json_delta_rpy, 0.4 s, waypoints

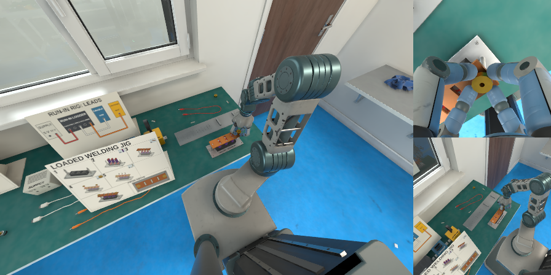R 365 -224 99, 0 0 -100, -99 -15 0, 25, tips 0 -22 157, 22 0 157, 0 22 157, -22 0 157. Base. Head -23 57. Camera 5 136 766, 50 -21 -84, -39 -92 0

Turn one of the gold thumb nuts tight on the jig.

{"arm": {"position": {"x": 0.0, "y": 0.0, "z": 0.9}, "rotation": {"roll": 0.0, "pitch": 0.0, "yaw": -2.6}, "grip": 0.18, "thumb": {"thumb_x": 0.0, "thumb_y": -2.3, "thumb_z": -0.5}, "index": {"index_x": 1.9, "index_y": 0.0, "index_z": -0.2}, "middle": {"middle_x": 0.0, "middle_y": 1.7, "middle_z": -0.4}, "ring": {"ring_x": -1.8, "ring_y": 0.0, "ring_z": -0.3}}, "head": {"pan": 0.0, "tilt": -0.1}}
